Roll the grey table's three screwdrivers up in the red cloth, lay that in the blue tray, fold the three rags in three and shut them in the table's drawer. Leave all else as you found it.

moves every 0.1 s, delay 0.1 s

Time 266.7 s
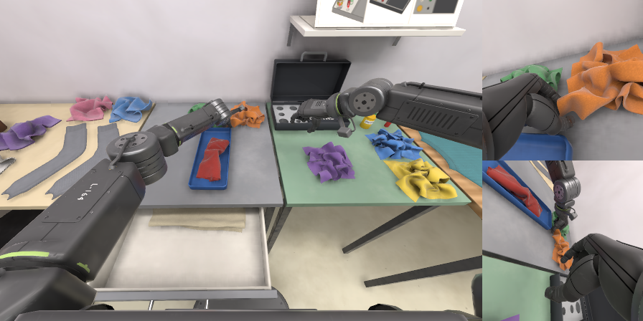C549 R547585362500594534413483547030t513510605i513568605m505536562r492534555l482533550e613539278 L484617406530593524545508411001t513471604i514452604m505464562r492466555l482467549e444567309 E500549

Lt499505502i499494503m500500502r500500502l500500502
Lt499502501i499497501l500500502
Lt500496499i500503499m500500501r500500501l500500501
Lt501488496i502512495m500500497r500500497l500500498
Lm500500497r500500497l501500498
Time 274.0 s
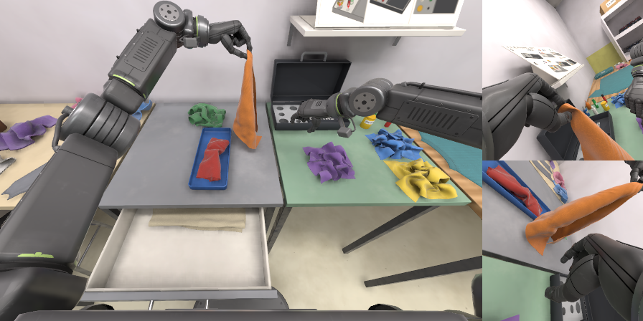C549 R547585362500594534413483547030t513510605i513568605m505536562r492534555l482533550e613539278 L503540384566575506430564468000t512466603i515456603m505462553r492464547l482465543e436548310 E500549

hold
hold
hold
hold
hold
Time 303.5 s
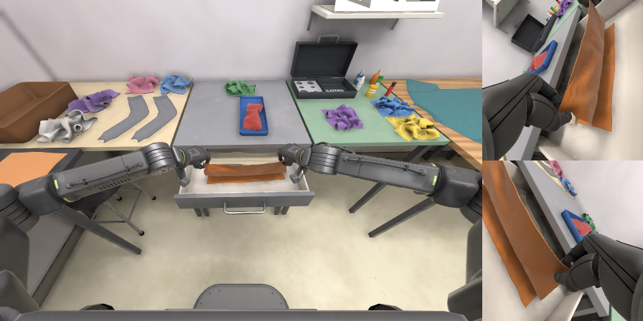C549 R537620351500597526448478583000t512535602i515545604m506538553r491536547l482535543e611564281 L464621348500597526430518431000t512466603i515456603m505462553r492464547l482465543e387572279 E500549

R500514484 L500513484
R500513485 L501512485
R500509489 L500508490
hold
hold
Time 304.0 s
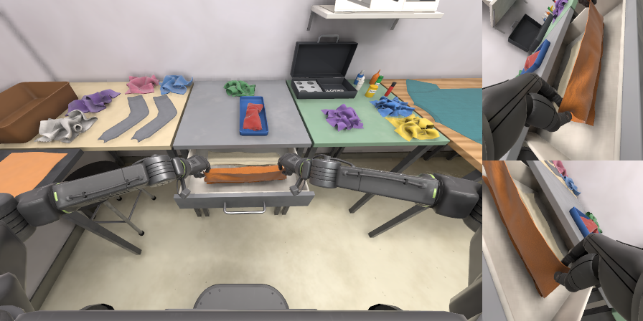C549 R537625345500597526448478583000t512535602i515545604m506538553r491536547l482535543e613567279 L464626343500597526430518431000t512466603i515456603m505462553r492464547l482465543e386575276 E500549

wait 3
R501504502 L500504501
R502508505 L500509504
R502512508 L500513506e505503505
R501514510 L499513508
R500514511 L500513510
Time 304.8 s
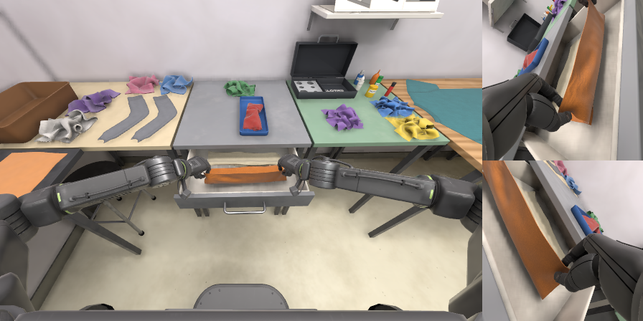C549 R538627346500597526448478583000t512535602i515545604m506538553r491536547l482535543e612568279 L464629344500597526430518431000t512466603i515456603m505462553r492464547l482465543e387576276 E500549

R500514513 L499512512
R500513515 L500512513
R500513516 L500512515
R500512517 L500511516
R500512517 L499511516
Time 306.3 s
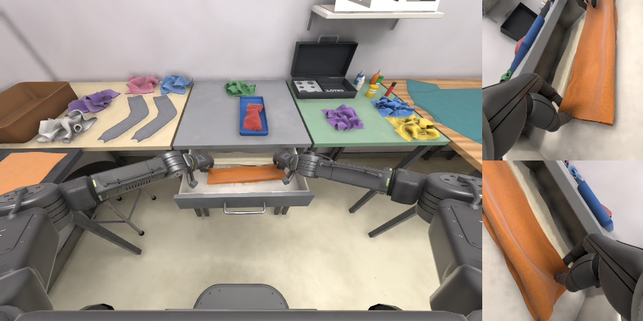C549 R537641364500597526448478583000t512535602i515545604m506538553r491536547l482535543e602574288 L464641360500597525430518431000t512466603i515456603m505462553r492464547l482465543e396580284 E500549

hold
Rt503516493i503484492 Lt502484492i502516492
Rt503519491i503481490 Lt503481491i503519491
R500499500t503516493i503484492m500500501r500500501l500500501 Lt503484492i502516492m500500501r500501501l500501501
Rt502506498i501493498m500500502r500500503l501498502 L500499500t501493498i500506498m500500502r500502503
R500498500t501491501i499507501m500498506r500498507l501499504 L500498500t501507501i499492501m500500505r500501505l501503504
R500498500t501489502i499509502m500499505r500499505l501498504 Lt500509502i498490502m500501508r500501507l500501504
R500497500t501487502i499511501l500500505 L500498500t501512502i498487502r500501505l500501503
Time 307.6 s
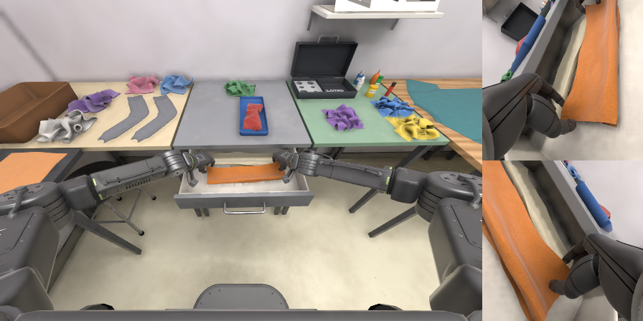C549 R537640365500597526448478583014t513521604i513558605m506536560r491534555l482533550e601574288 L464640361500597526430518431014t512479604i513442606m506463562r492466556l482467548e396579285 E500549

Rm499500503 Lt500506500l500500502
hold
Rm500500501
L500499499
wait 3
R499495500 L501494499
R498490500e499492504 L502490498
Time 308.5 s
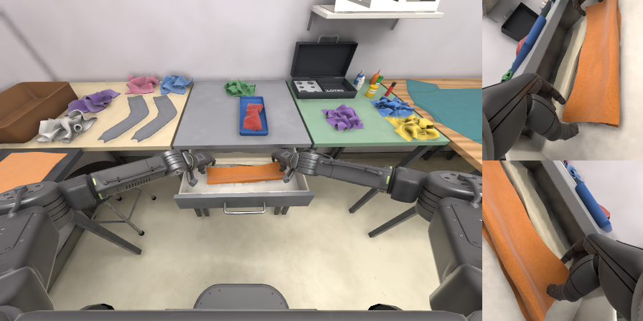C549 R537640365500597526448478583024t513514604i513565605m505536562r491534555l482533550e601573289 L464640361500597526430518431024t512486604i512436606m506463562r492466556l482467550e396579285 E500549

R498485500 L505489497
R498482499 L510493495
R499481498 L520497494
R499480496 L528501492
R500479494 L528503493
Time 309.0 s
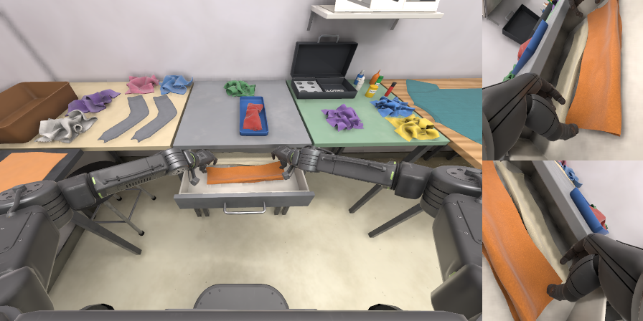C549 R537635365500597526448478583024t513514604i513565605m505536562r491534555l482533550e602570289 L467637360500597526430518431024t512486604i512436606m506463562r492466556l482467550e396579285 E500549

R500477492 L522504495
R501477491 L514506497
R501478490 L508508499
R502479490 L504509499e506504503
R503481490 L502509499e504503502
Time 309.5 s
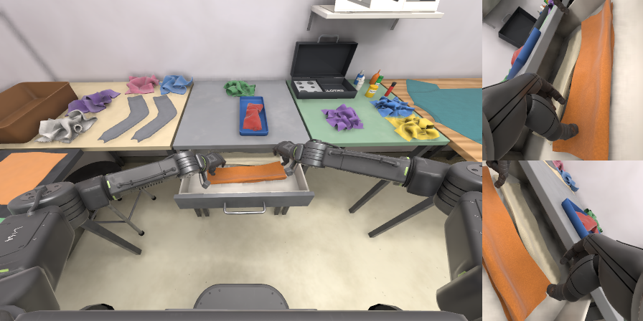C549 R537626363500597526448478583024t513514604i513565605m505536562r491534555l482533550e605566288 L475639359499597526430518431024t512486604i512436606m506463562r492466556l482467550e401583287 E500549

R502486492 L501507499e503502502
R501492495 Le502501501
hold
Lt501500500
hold
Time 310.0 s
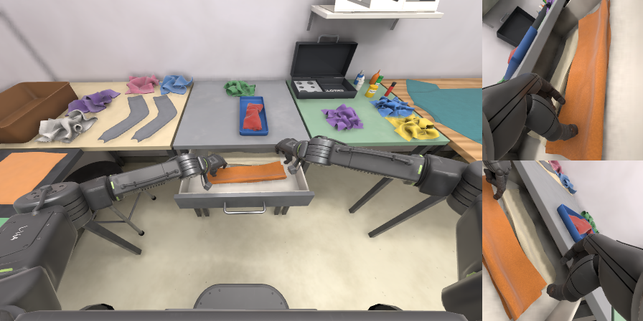C549 R538621360500597526448478583024t513514604i513565605m505536562r491534555l482533550e607563286 L476642359499597526430518431024t511486604i512436606m506463562r492466556l482467550e402584288 E500549

Lt502500500
L499501501
L499501504
L499501506
L500501508
L500501509t501500501
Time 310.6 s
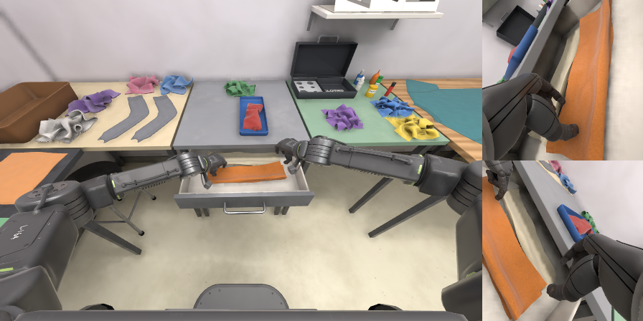C549 R537621360500597526448478583024t513514604i513565605m505536562r491534555l482533550e607563286 L475642360499597525430518430024t513486604i512436606m506463562r492466556l482467550e402583289 E500549

L500501509
L499501507
L499501505
Lt500499500
hold
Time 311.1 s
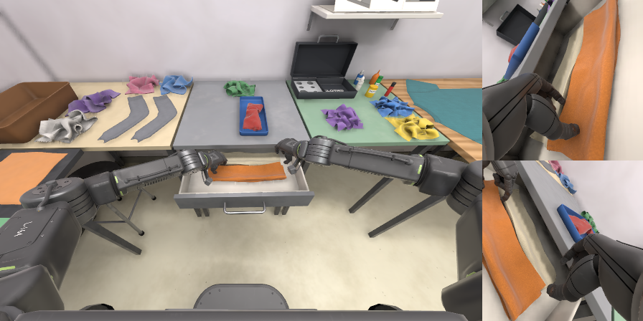C549 R537621360500597526448478583024t513514604i513565605m505536562r491534555l482533550e607563286 L476641363499597525430518431024t514486605i512436606m506463562r492466556l482467550e404583290 E500549

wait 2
R500496499 L500496499
R500492499 L499489498t499499500
R500488499500499500500 L499481498501499499500
R500484499501498499500 L498474497500497498500t499500500
R501480499501494498500e503482500 L495466494500494496500
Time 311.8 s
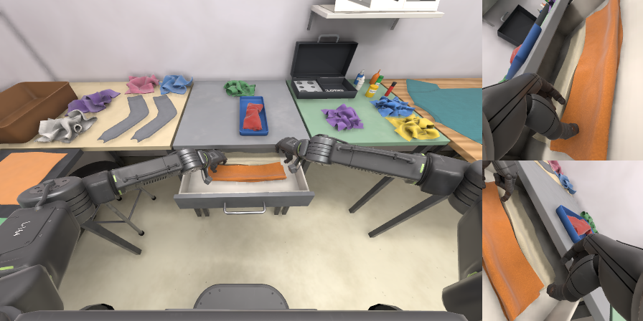C549 R537619360500597526448478583024t513514604i513565605m505536562r491534555l482533550e608562285 L475639363499597526431518430023t513485605i512436606m506463562r492466556l482467550e403581290 E500549

R502476500502491497500 L490459492499491493500
R503472500502487496500 L483452491498489491500
R504470500502486496500i500499500 L478449491498487490500e475480486
R505469500502486496500 L474449493497486489500
R505470500502488496500t500501500 L471452497497484488500t500499500i500501500
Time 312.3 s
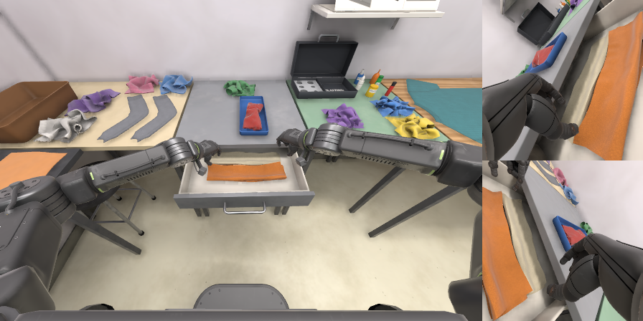C549 R538610361500596528437478575024t513514604i513565605m505536562r491534555l482533550e609554285 L471622361505597525441523422023t512485605i512436606m506463562r492466556l482467550e396576286 E500549

R505472501502489497500t500506499i500495499 L468456501497483486500
R505473501502489497500t500502500i500498500 L466458505497481486500i500502500
R505474501502489497500t501507499i501492499 L463460508497481486500t500499500
R506475500502490497500t500499501i500500501 L460461511497481486500t500498500i500502500
R506476500502490497500t500505500i500495500 L458464514497482486500
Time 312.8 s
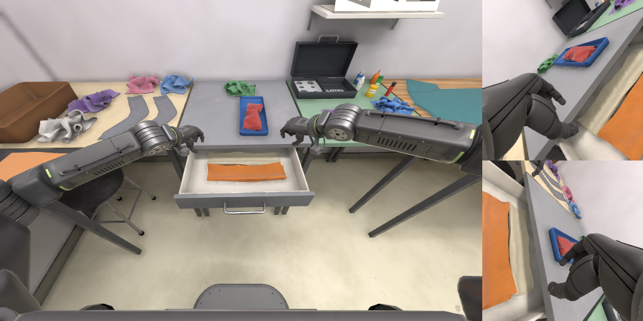C549 R541599361500595531425480563018t513518604i513561605m505536562r491534555l482533550e611546283 L459605361517596523467528410022t513485605i513437606m506463562r492466556l482467550e387570279 E500549

R506477500502491497500t499498501i499503501 L457467517497482486500
R505479500502491497500 L456470519498483487500
R505481501501491497500t500498500i500502500 L456472520498484488500t500499500i500501500
R505483500501492497500 L456475521498485489500
R505484500501492498500 L459479520498486490500e497491498
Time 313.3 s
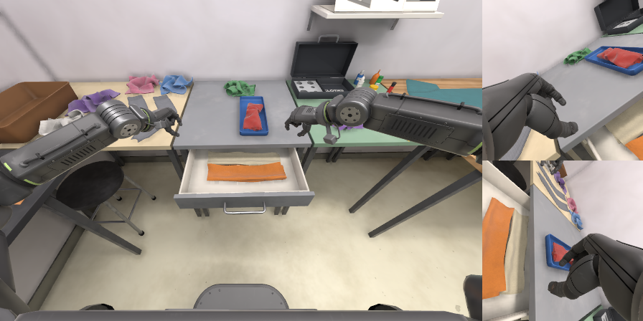C549 R543590362500594533416482552018t512518605i513561606m505536562r491534555l482533550e612543281 L442591368530592525495528404020t513483605i513439606m506463562r492466556l482467550e382565274 E500549

L471486515499490493500
R502493500501497499500
R501498499
hold
hold
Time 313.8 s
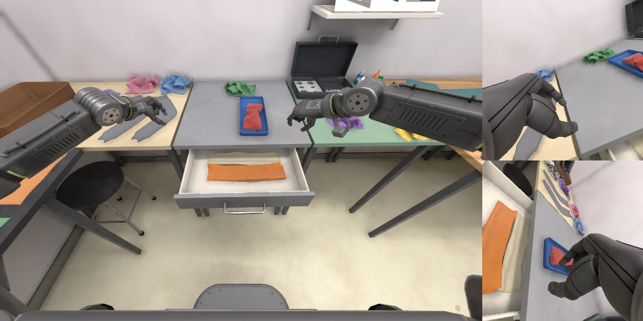C549 R544586362499594534413483545018t513518604i513560605m505536562r491534555l482533550e612542281 L431586374535590528510526404019t513483605i513439606m506463562r492466556l482467550e382563274 E500549

L500499499500500500500
hold
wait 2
B502499500
B509495500
B518489500
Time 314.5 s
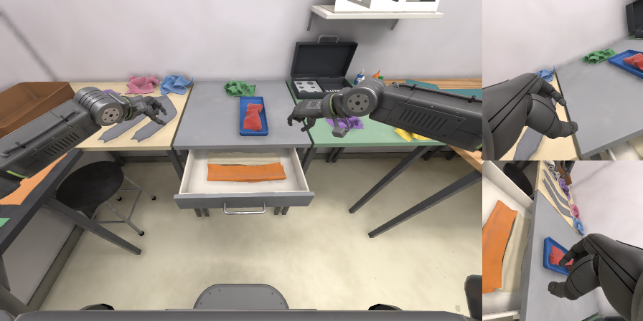C549 R544586362500594535413483545018t513518604i513560605m505536562r491534555l482533550e612542281 L431586374535589528510526404019t513483605i513439606m506463562r492466556l482467550e382563274 E500549

L502501501 B528483500
B537478500
B545474500
B551471500
B555468500
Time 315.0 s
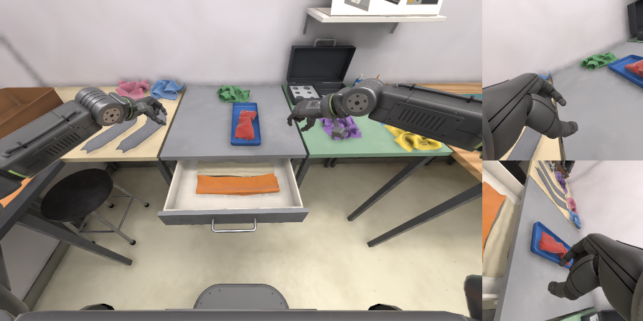C549 R544586363500594534413483545018t513518604i513560605m505536562r491534555l482533550e611542279 L431586375535589528510526404019t513483605i513439606m506463562r492466556l482467550e380563272 E500549

B557467500
B558466500
B557467499
B555468499
B550471500
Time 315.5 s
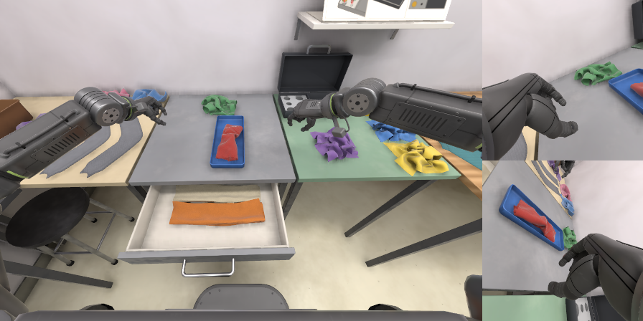C549 R544586362500594534413483545018t513518604i513560605m505536562r491534555l482533550e610542278 L431586374535590528510526404019t513482605i513439606m506463562r492466556l482467550e380563270 E500549

B544475500
B536479500
B527484500
B518489500
hold
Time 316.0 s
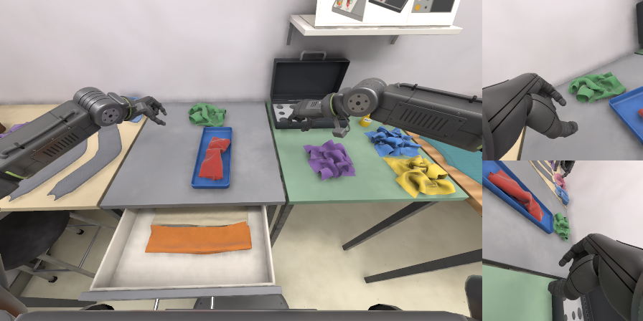C549 R544586362499594534413483545018t513518604i513560605m505536562r491534555l482533550e611542279 L431586373535590528510526404019t513482605i513439606m506463562r492466556l482467550e380563271 E500549

hold
hold
hold
hold
hold
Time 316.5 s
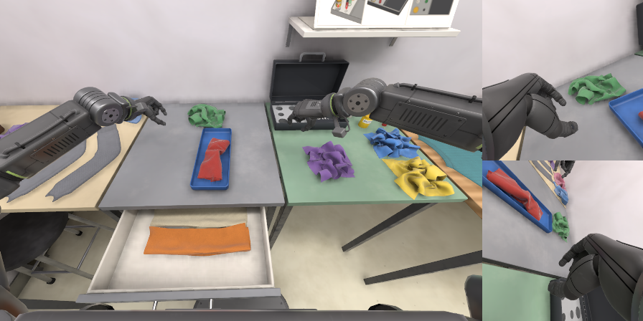C549 R544586362500594535413483545018t513518604i513560605m505536562r491534555l482533550e613542281 L431586374535589528510526404019t513482605i513439606m506463562r492466556l482467550e382563274 E500549

hold
hold
hold
hold
hold
L499505509500495499500t500499500
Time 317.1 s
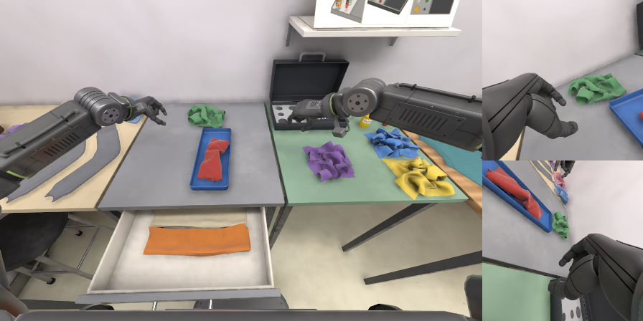C549 R544586362500594534413483545018t513518604i513560605m505536562r491534555l482533550e612542281 L431586374535590528510526404019t513482605i513439606m506463562r492466556l482467550e381563274 E500549

L498510519499490497500t500498500i500501500
L497516529499485496500
L498518533499482495500t500497499i500503499
L498520533499480495500t500499500i500502500
L498520533499479495500t500498500i500502500
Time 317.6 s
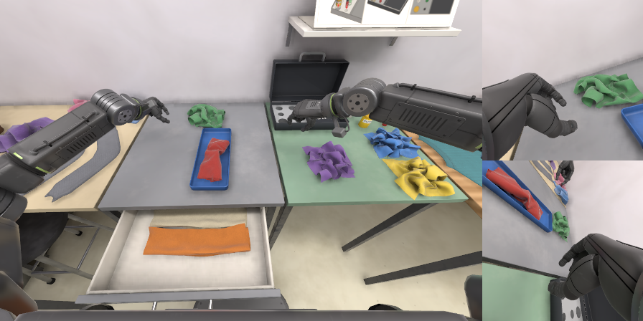C549 R544586362500594534413483545018t513518604i513560605m505536562r491534555l482533550e612542281 L430591383534588532526524406015t513480605i513441605m506463562r492466556l482467550e386566279 E500549

L499521532499478495500t499500500
L500522531499478495500t500499500i500502500
L501523528499479495500i500501500
L501523526499481496500
L503522523499485496500
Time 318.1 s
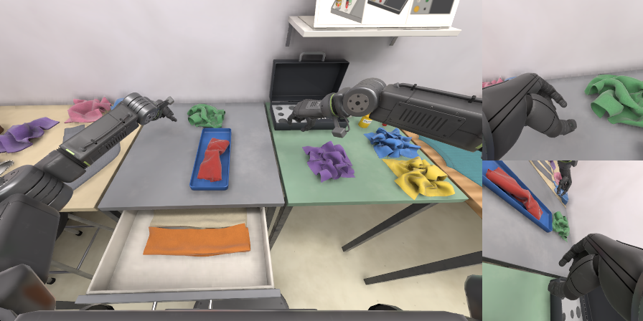C549 R544586362500594534413483545018t513518604i513560605m505536562r491534555l482533550e612542280 L429600396530587539554518418013t513479605i513443606m506463562r492466556l482467550e397572289 E500549

L505521521500488497500
L508520518500490498500
L509519516500491498500e528503516
L510517513500491498500
L510515511500492498500
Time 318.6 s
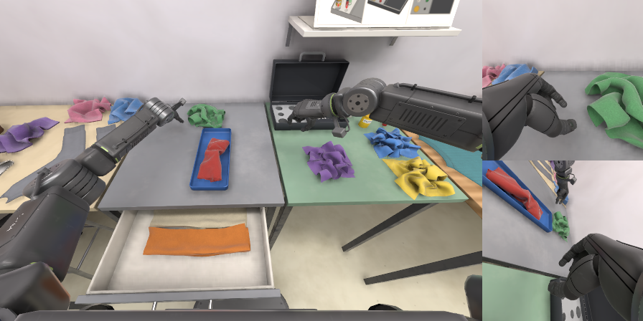C549 R544586362500594534413483545018t513518604i513560605m505536562r491534555l482533550e612542280 L432609405528586543567515427013t513479605i513443606m506463562r492466556l482467550e408575296 E500549

L507510506
hold
hold
L500500499
hold
hold
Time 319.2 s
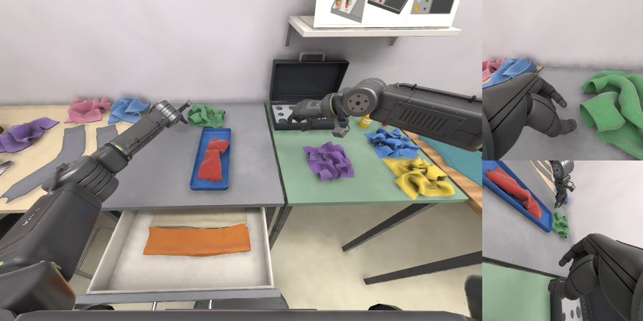C549 R544586362500594534413483545018t513518604i513560605m505536562r491534555l482533550e612542280 L434612407526586545571514431013t513479605i513443606m506463562r492466556l482467550e414576299 E500549

L500503502
L499506506
L499508509
L499508510
L501506510
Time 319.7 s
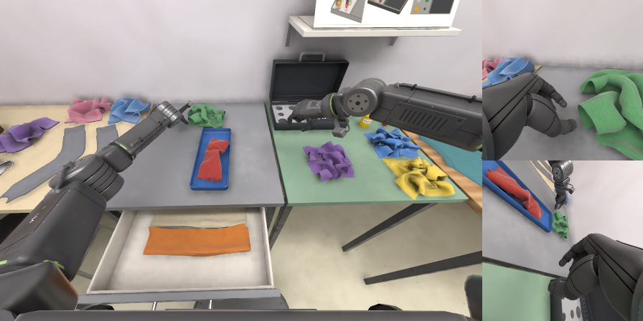C549 R544586362500594534413483545018t513518604i513560605m505536562r491534555l482533550e612542280 L434614410526586544571514431013t513479605i513443606m506463562r492466556l482467550e417576300 E500549

L502505509
L506503509
L507502508
L508501507
L507501504
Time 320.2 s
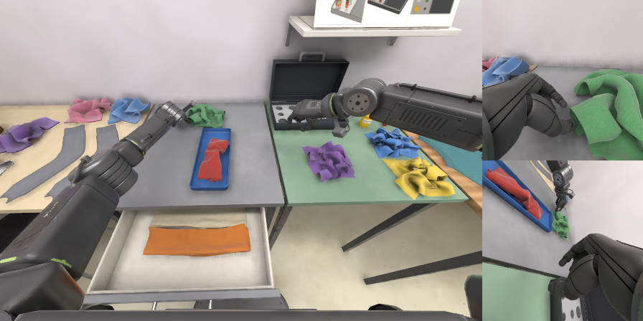C549 R544586362500594534413483545018t513518604i513560605m505536562r491534555l482533550e612542280 L436616414526586544571514431013t513479605i513443606m506463562r492466556l482467550e424575304 E500549

L505502503
hold
L501501500
hold
hold
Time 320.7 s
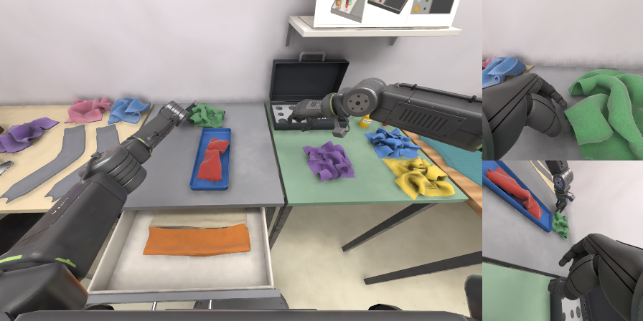C549 R544586362500594534413483545018t513518604i513560605m505536562r491534555l482533550e612542280 L437617416526586544571514431013t513479605i513443606m506463562r492466556l482467550e429574305 E500549

hold
L501499499
L502498501t500499500i500501500
L503498501t499499500
L503498501t500497500i500503500
Lt500496499i500505499r500500499
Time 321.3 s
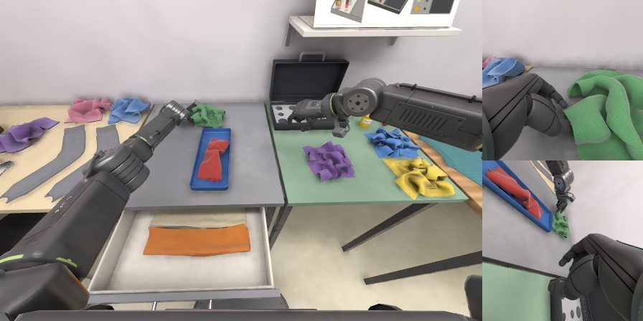C549 R544586362500594534413483545018t513518604i513560605m505536562r491534555l482533550e612542280 L438617416526586544571514431012t513478605i513443606m506463562r492466556l482467550e431574306 E500549

L502499498t501491498i501509498m500500498r500500498l500500498
L502499498t500497500i500503500m499500500r500500499l501500500
L502499497t500498499i500503499
L502500497t499502501i499498501m500500501r500500501l500500501
L502500496t499498501i500503501
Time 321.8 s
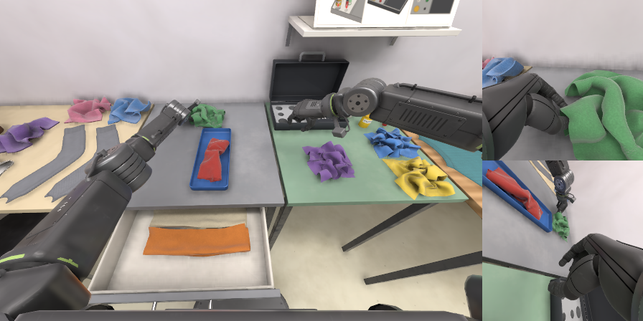C549 R544586362500594534413483545018t513518604i513560605m505536562r491534555l482533550e612542280 L439617417526586545571514431003t513472604i513450605m505463562r492466555l482467550e432573306 E500549

Li500502501
L501501496t500496500i501505500
L501501496t500494500i501507500
L501501495t500494500
Li501505499
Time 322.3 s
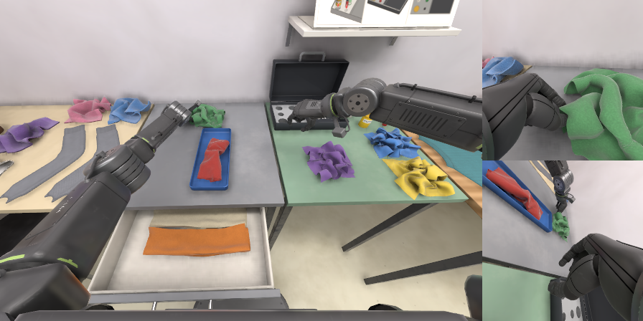C549 R544586362500594534413483545018t513518604i513560605m505536562r491534555l482533550e612542280 L440618416526586545571514431000t513468605i514454606m505463562r492466555l482467550e431574306 E500549

Lt500494500i501506499
Lt500493499i501507498
Lt499492499i500504499
Lt500490496i501510496m500500499r500500499l501500499
Lt501484494i503518493m500500497r500500498l501500498
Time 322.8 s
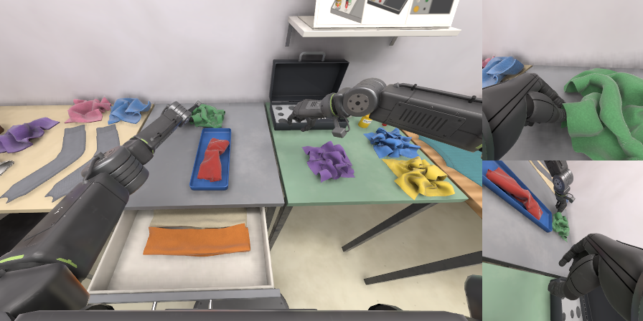C549 R544586362500594534413483545018t513518604i513560605m505536562r491534555l482533550e612542281 L440618416526586545571514431000t513465606i513453607m505463562r492466555l482467550e430575305 E500549

Lt501480492i504522491
Lm500500497r500500497l501500498
Lm500500497l500500498
Lr500500498
Lm500500497r500500498l500500498
L499497497r500500498
